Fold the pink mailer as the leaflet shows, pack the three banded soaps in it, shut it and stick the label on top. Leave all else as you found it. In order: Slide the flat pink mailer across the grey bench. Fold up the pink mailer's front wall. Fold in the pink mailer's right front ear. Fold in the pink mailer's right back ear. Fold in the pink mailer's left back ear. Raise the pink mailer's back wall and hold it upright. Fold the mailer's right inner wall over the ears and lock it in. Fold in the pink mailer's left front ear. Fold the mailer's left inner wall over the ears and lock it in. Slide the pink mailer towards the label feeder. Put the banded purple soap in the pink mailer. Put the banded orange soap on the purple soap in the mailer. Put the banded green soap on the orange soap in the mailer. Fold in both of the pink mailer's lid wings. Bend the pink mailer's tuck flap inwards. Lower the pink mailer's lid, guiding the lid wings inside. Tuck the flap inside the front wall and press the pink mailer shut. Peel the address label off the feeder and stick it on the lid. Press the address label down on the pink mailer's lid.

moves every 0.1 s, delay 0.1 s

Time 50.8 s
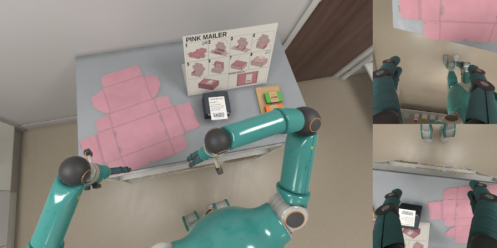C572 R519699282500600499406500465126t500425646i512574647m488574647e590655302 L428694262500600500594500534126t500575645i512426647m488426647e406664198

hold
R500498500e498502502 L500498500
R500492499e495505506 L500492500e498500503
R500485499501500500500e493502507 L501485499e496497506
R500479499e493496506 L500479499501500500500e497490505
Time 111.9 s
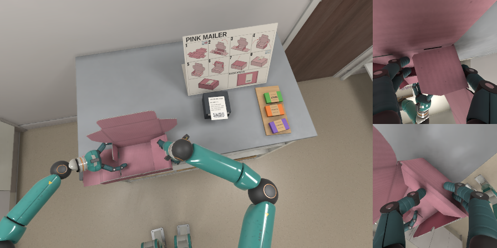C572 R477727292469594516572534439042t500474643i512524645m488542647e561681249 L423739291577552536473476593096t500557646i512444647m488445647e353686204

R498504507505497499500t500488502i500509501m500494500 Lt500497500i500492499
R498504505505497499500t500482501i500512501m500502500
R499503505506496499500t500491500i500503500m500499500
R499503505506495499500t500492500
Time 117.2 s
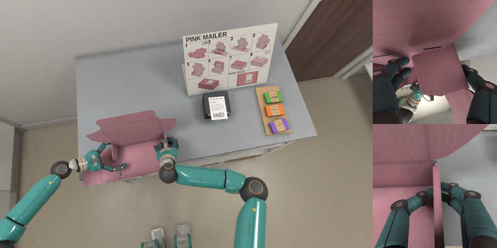C572 R474738305487573567598498521004t500492641i512513644m488512644e555686250 L423739291577552536473476593096t500557646i512444646m488445647e353686204

Rt500519489i500481491m500481492 Lt500497500
hold
Li500494501
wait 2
R500503501t500518491i500483492m500483493
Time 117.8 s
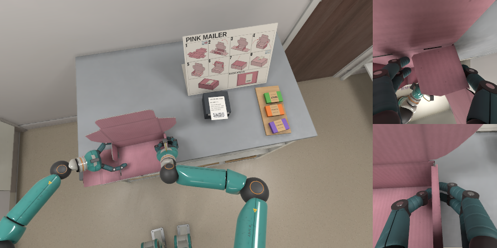C572 R474738306486572568598500521003t500491642i512512645m488512645e555686250 L423738291578552536473476593095t500556645i512444647m488445647e353686204

R500505501t500513495i500488495m500488496
R500507501501500501500t500507498i500492497m500493498
R500510501502500501500t500502500i500496499m500496499
R501514501 Lt500498501
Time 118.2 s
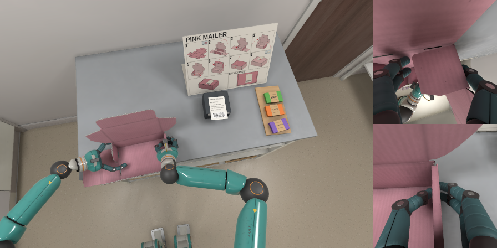C572 R474739306485571569598500521004t500491643i512512645m488512645e555687250 L423738291577552536473476593095t500556645i512445647m488445647e353686204

R500517502500500500500t500502500
R500518502500500500500t500502499 Li500492499
R501519501t500503499i500497499m500497499
Rt500502499i500498499
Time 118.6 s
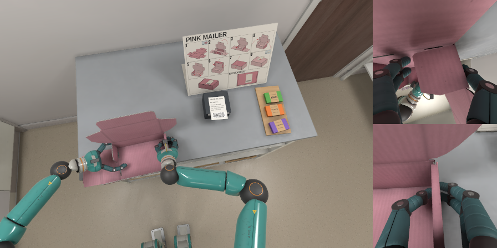C572 R474740306485570570598501521006t500490644i512513646m488513645e555688249 L423739290577552536473475593095t500557646i512446647m488445647e353686204

R501518502m500498499 Li500491499
Lt500497500i500490499
Rt500501500
Ri500498500m500497500 Li500489499
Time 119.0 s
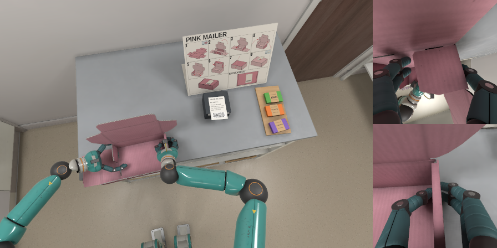C572 R474741306485572568598501521007t500490644i512514646m488514646e555688249 L423739290578552536473476593093t500556646i512447647m488445647e353686204

hold
Rt500503499i500496499m500495499 Lt500499500i500489499
R501514503t500512494i500489496m500488496 Li500488499
R501513503t500520489i500482492m500482492
R501511503t500516491i500485493m500485493 Lt500500501
R501509503t500512495i500489496m500489496 Li500487499
R501508503t500504498i500496499m500496499
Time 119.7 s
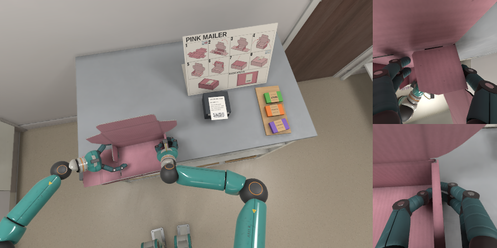C572 R474741306485572568598501521004t500492643i512513646m488513646e555688250 L423739290577552536473475593093t500556646i512446646m488445647e353686204

R501506503t500499500i500501500m500501500 Lt500500499
R501504503t500498500i500502500m500502500
R501502503t500500499i500500499m500500499 Li500487499
R501498502503500500500t500499500i500501500m500501500e501497500 Lt500501500
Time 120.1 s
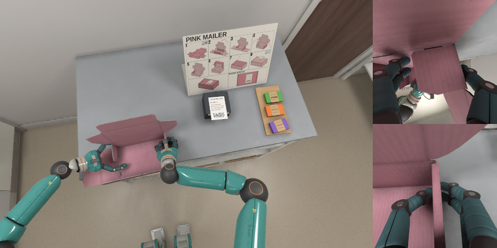C572 R474740306485571569598501521008t500490644i512515646m488515646e555688250 L423738291577552536473475593094t500556645i512445647m488445647e353686204

R501495502t500497500i500504500m500503500
R500494502t500489501i500507501m500507501
R501496500t500487501m500506500 Li500488498
Rt500491501i500503500m500504500
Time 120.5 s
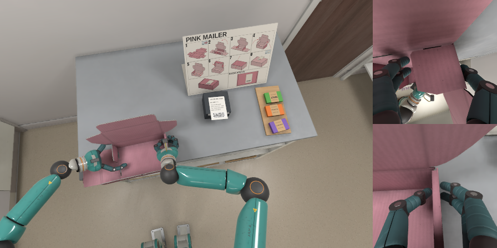C572 R474737306485570570598500521018t500484644i512519646m488518646e555686250 L423738291577552536473475593095t500557645i512444647m488445647e353685204

Ri500501500
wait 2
Rt500501500
hold
R500503500
hold
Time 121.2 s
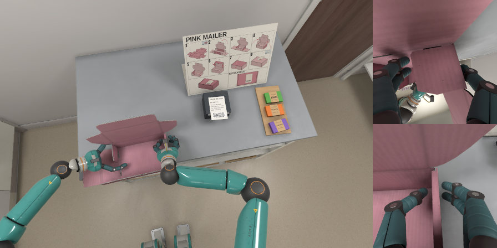C572 R474737306485569570598500521026t500478645i512521646m488521646e556685250 L423738291577552536473475593095t500557645i512444646m488445647e353685204

Li500489499
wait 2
R499504501t500501500i500499500m500499500
R499505501500499500500t500506499i500495499m500495499
R499507502t500501500i500499500m500499500
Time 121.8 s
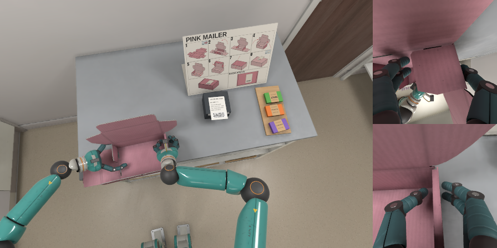C572 R474738306485569570598500521025t500479645i512520646m488521646e555686250 L423738291577552536473475593095t500557645i512444647m488445647e353685204

R500509502t500510497i500492498m500492498
R500510501t500501501i500498501m500498501
R500510501t500504499i500497499m500497499 L501514497t500501500i500487498m500499500
R500511501t500511496i500491497m500491497 L501509497
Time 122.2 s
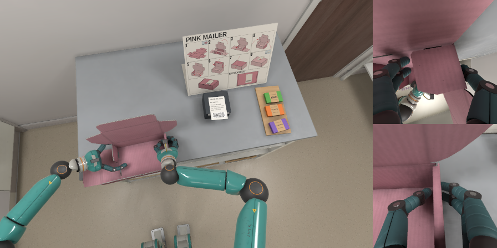C572 R474740306484569570598500522014t500485644i512516646m488516646e555687250 L423738291577552536473475593095t500557645i512445647m488445647e353685204

R501511501500499500500t500516493i500487495m500487495 L499504497
Rt500520490i500483493m500483493 L495500498501498501500
Rt500519489i500481492m500482492 L489496500500497501500
Ri500482492 L476493498i500496499
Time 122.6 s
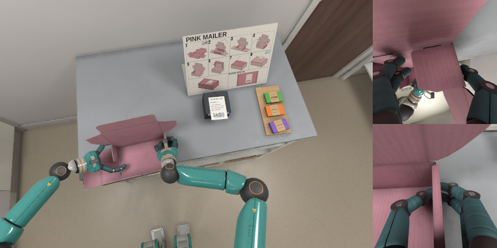C572 R474740306484571569597500522004t500492642i512513645m488513645e555687250 L422738290576553538472474593101t500557646i512434645m488444647e351684203

Rt500519489i500481492m500481492 L464490493500499500500t500499500i500506501
L453489488i500509502
L450486484501502502500i500509502m500501500
L460482477503511510500i500508501
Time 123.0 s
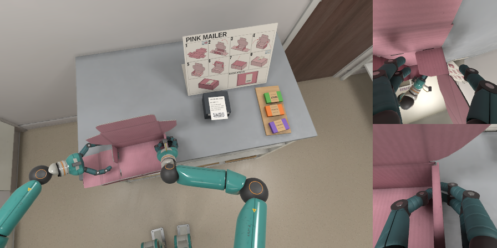C572 R474740306484571569598500522004t500492642i512512645m488512645e555687250 L405732286575553539471473592099t500557645i512438646m488444647e346681196

L474479471505521518500i500503501m500502500
L485477466507529525500t500488501i500510501m500510500
L491479464508532528500t500499500i500503500m500502500
L496484465508534530500t500492500i500508500m500507500
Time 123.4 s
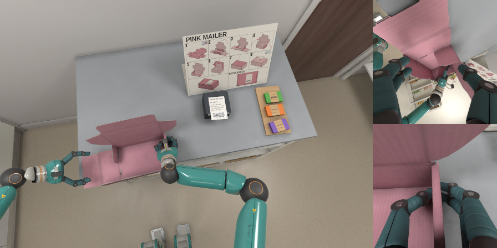C572 R474740306484571569597500522003t500492642i512512645m488512645e555687250 L393722272566572520513462591087t500552646i512446647m488449647e341669189

L501491467508534530500t500505499i500499499m500496499
L507499471508534530500m500496500
L512508473508533530500
L515511474508533529500t500502500i500498500e506487511
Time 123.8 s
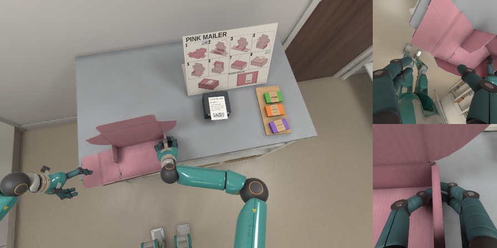C572 R474740306484571569597500522003t500492642i512512645m488512645e555687250 L394720257534594506571470564090t500554645i512447647m488447647e340658188

L515513475507532528500
L515524484506524522500
L515535494504515514500
L513537500501507507500
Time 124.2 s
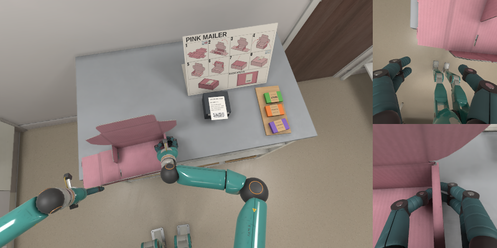C572 R474740306484571569597500522003t500492642i512512645m488512645e555687250 L399729248501600510596497526093t500555645i512446647m488446647e343655194

L510532503
L505518503
L502506502500500499500
hold
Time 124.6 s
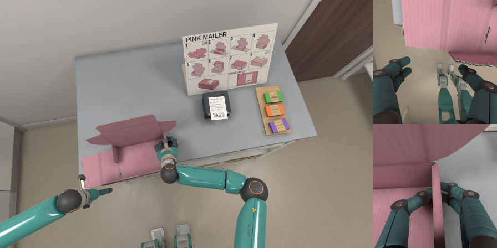C572 R474740306484571569597500522003t500492642i512512645m488512645e555687250 L403739248497599510597500522093t500555645i512446647m488446647e346662200

L500501501
L499501502
L496501506
L494500512500499500500
L493499519
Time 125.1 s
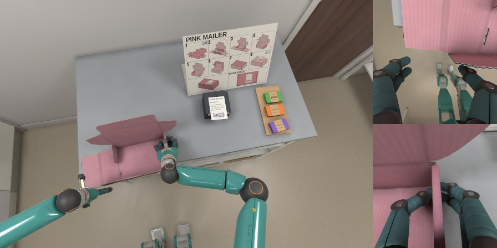C572 R474740306484571569597500522003t500492642i512512645m488512645e555687250 L402739249498599510597500522093t500555645i512446647m488446647e346663200

L493499525500499500500
L497500527
L501501528
L508501527e515501519
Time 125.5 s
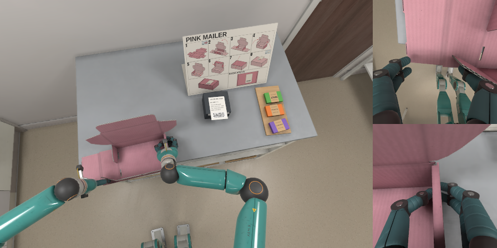C572 R474740306484571569598500522003t500492642i512512645m488512645e555687250 L400739259498599510597500523093t500555645i512446647m488446647e349664203

L514501524
L520500520
L523501515
L525501509
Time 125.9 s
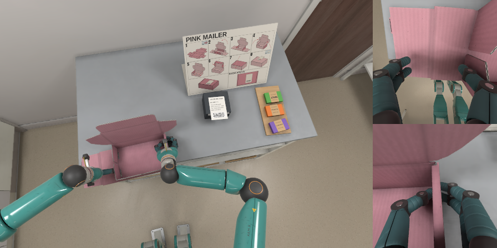C572 R474740306484571569598500522003t500492642i512512645m488512645e555687250 L406739269498599510597500523092t500555646i512446647m488446647e356665212

L527501503
L527501497
L525501492
L519501490
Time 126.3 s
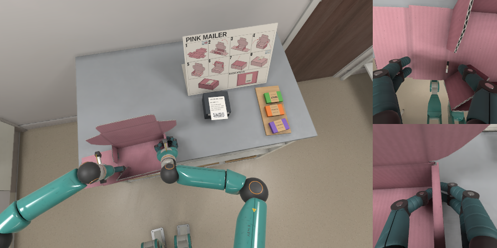C572 R474740306484571569597500522003t500492642i512512645m488512645e555687250 L417739270498599511597500524092t500555646i512446647m488446647e363666218

L511500492
L501496499
L493491507499500500500
L485481511
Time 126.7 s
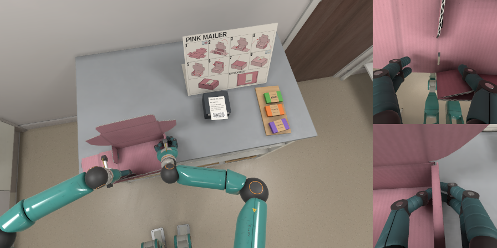C572 R473740306484571569597500523003t500492642i512512645m488512645e555687250 L422738267498599511597500524092t500555646i512446647m488446647e364666219

L481472511t500501499
L481464508
L481461503502503500500t500499500i500501500m500501500
L471471492510512503500
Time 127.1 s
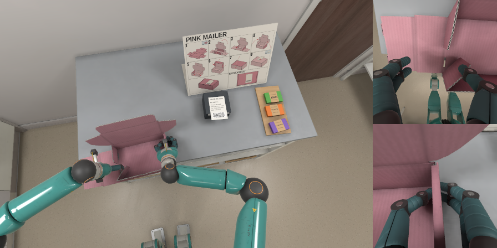C572 R473740306484571569597500523003t500492642i512512645m488512645e555687250 L415726271498599510597500524093t500555645i512446647m488446647e361660216

L459486481517521506500i500502500m500502500
L451497474521526507500t500496500i500503500m500502500e454489432
L450502472523530508500t500498500i500502500e458490420
L459510476522532511500t500495500i500504500m500503500e470495426
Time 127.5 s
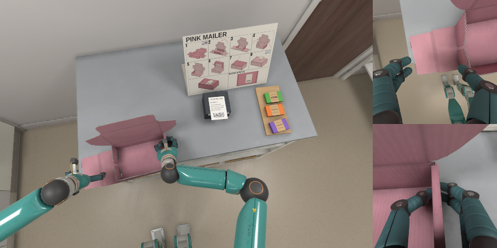C572 R473740307484571569597500523003t500491642i512512645m488512645e555687250 L398718265497594534600504496090t500554645i512447647m488447647e345653196

L469519482520533514500t500500501i500501500m500502500e482499440
L476523488519533516500t500497500i500504500m500503500
L481525490517532517500t500501500i500499500m500500499
L486522492513527514500t500501500m500499500
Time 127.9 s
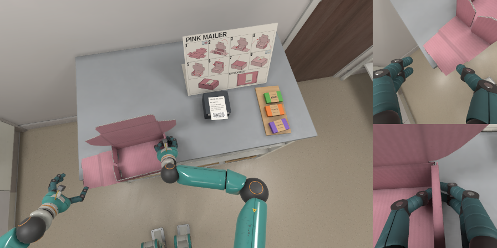C572 R473740307484571569597500523003t500491642i512512645m488512645e555687250 L384724256505579562583531454085t500551646i512450647m488449647e335652168

L490516495510519509500t500502500m500499500
L495508499506510505500
L498502501
hold
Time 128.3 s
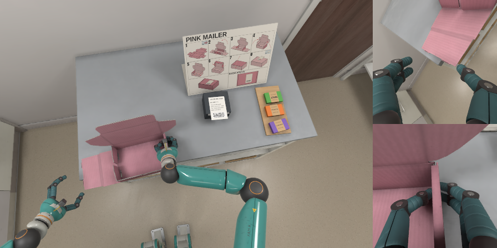C572 R473740307484571569597500523003t500491642i512512645m488512645e555687250 L380731254514570570561550439086t500552646i512449647m488449647e334653160

L500501501499500500500
hold
hold
L501510501
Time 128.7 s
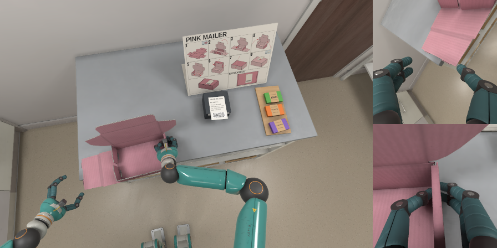C572 R473740307484571569597500523003t500491642i512512645m488512645e555687250 L380730254514570570560551438086t500552646i512449647m488449647e334653160

L502520500500499500500
L502531499
L503537501500499500500e498533508
L503530510e499534509
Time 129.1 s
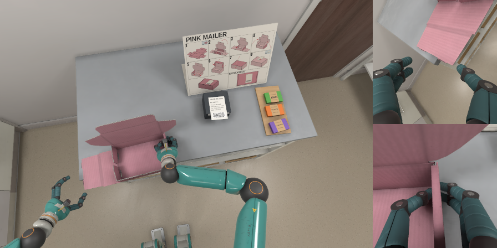C572 R473740307484571569597500523003t500491642i512512645m488512645e555687250 L380736253514570571560551438086t500552646i512449647m488449647e333658163

L502516519500499500500e501525512
L502504523e502514514
L502496520
L501485513
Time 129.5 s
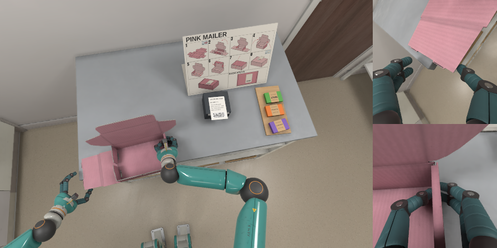C572 R473740307484571569597500523003t500491642i512512645m488512645e555687250 L381747260513569571561551439086t500552646i512449647m488449647e334670168

L501475506500500499500t500499500i500501500m500501500
L501469503499498496500
L502469504498495492500
L504469507497490485500t500494500i500504500m500503500
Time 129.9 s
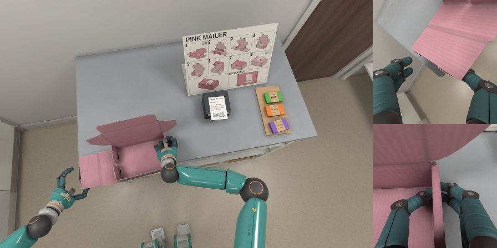C572 R473740307484571569597500523003t500491642i512512645m488512645e555687250 L382737263514569571563549440086t500552646i512449647m488449647e334664169

L507469509495486479500t500488500i500509500m500508500
R500510500502501500500 L514473512493486478500t500478499i500516500m500516500
L521479515492487479500t500477497i500517499m500518499
L523486515490487479500i500513499
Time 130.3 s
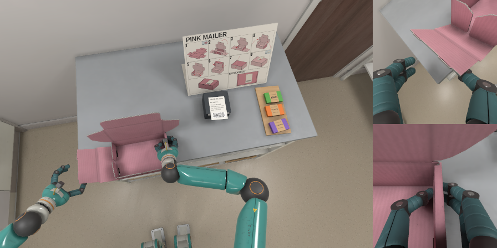C572 R474740307484571569597501522003t500491642i512513645m488511645e555687250 L386724266520570568583525450068t500542646i512457647m488456647e334658169

L521491513488485477500t500512501i500494500m500495500e505501520
L519497511485482474500t500523502i500488501m500488501
L518503509484480473500t500516502i500497501m500497501
L518506508484480473500t500515499i500494500m500495500
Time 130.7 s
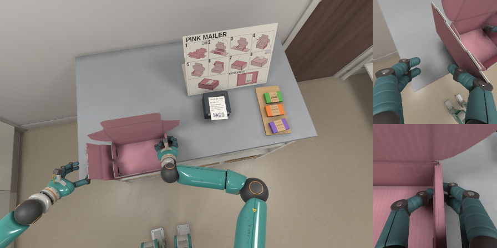C572 R474740307484571569598501522003t500491642i512513645m488511645e555687250 L395719271530574560594485470061t500539646i512461647m488461647e336659177

L518506509486481475500i500497500m500497500
L519504511493482483500
L521503513498484492500
L521503514501486497500t500501501
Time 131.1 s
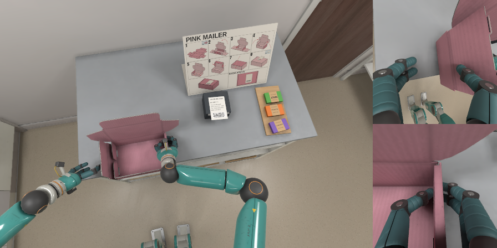C572 R474740307484571569598500522003t500491642i512513645m488511645e555687250 L404721275539573556587450504078t500552645i512457647m488457647e338664183

L519504515502488498500t500499501
L516507514502491499500t500498501
L515509513501493500500t500496500i500501500m500501500e510513518
L513510512501495501500t500496500i500503500m500503500
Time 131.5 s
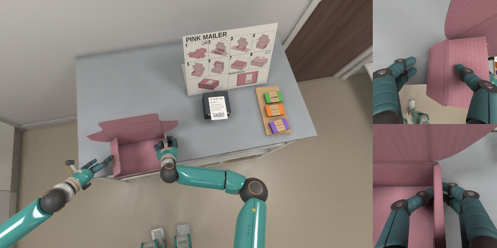C572 R473740307485571569598500522003t500492642i512513645m488511645e555687250 L412722280531570564583447518077t500549646i512456647m488456647e342671191

L511510510501497501500t500489499i500508499m500508499
L508511508t500480498i500516498m500516498
L506509507499499501500t500476496i500519497m500519497
L506509507t500476495i500518497m500518497
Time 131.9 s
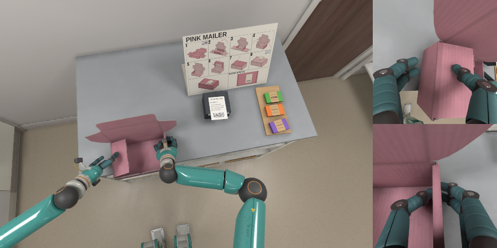C572 R473740307486571569598499521003t500492642i512512645m488512645e554687250 L417726284528569567582446521060t500540645i512463646m488463646e345676197

L505508506500499501500t500503501i500496501m500496501
L503508505501499502500t500511503
L502506504501499502500t500513504i500491502m500491502
L503505503501499502500t500508502i500497501m500497501
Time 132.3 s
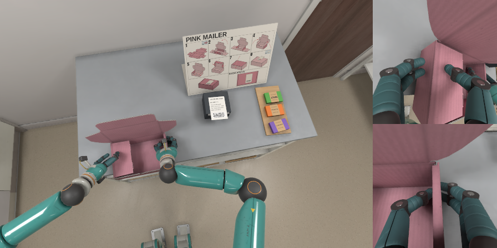C572 R473740307486571569598499521003t500492642i512512645m488512645e554687250 L419728287527569568582447521043t500531644i512470646m488470646e348679199

L503504503501498503500t500503501i500503501m500503501
L502504503501499504500t500494499i500504500m500504500
L503504503500499505500t500492498
L504506504497500509500t500492498i500503499m500503499
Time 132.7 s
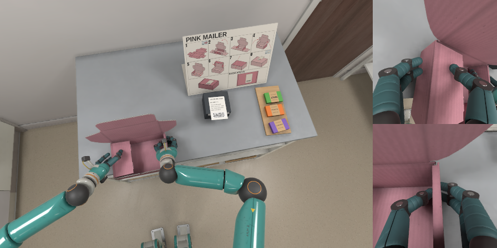C572 R473740307486571569598499521003t500492642i512512645m488512645e554687250 L420729288523568570583449522051t500537646i512469647m488469647e349681201

L504509505494501515500t500493499i500503499m500503499
L505513505492501522500m500504500
L505516505492500526500i500503500m500504500
L503519504494499526500
